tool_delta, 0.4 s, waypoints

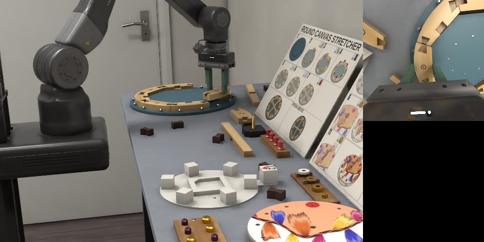R 94 432 1884, 0 100 0, -81 0 59, 45. Base. Camera 488, -1 27 96, 100 5 0

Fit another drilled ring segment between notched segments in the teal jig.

R501499501500500500490 B500500500
